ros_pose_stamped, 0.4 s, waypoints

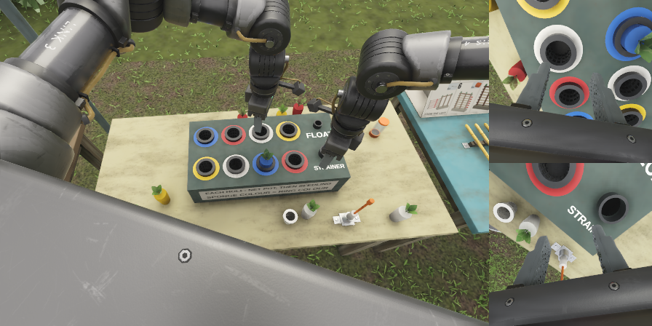R 486 -92 192, 0 1 -100, 98 -18 0, 51. L 546 111 190, 0 0 -100, -100 2 0, 48. Base. Camera 112 20 729, 46 15 -87, 31 -95 0
right_pose: {position: {x: 0.4861, y: -0.0919, z: 0.1919}, orientation: {x: -0.769, y: -0.639, z: -0.001, w: 0.003}}
right_gripper: {position: 0.0509}
left_pose: {position: {x: 0.5464, y: 0.1105, z: 0.1896}, orientation: {x: -0.699, y: 0.716, z: -0.001, w: 0.000}}
left_gripper: {position: 0.0476}
base: {forward: 0.0000, left: 0.0000, turn_left: 0.000}

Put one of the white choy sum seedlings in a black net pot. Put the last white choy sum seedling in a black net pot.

right_pose: {position: {x: 0.4818, y: -0.2431, z: 0.1598}, orientation: {x: -0.760, y: -0.649, z: 0.000, w: 0.001}}
left_pose: {position: {x: 0.4516, y: -0.0088, z: 0.1760}, orientation: {x: -0.710, y: 0.704, z: 0.000, w: 0.000}}
base: {forward: -0.0001, left: 0.0000, turn_left: 0.000}
